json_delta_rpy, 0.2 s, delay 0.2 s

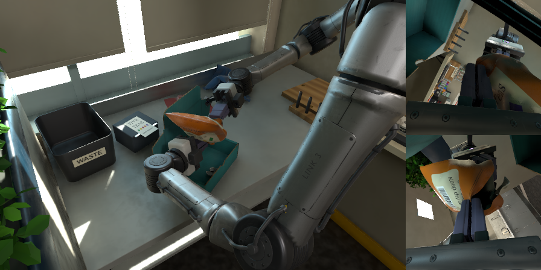R 389 78 200, -10 98 -17, -30 -19 -93, 2. L 394 157 148, -1 -99 -14, 31 -14 94, 2. Camera 46 661 683, 43 -64 -64, -83 -56 1

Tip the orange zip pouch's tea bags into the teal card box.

{"right": {"position": {"x": 0.7, "y": -0.2, "z": -26.9}, "grip": 0.00}, "left": {"position": {"x": -0.8, "y": -0.2, "z": 27.3}, "grip": 0.00}}
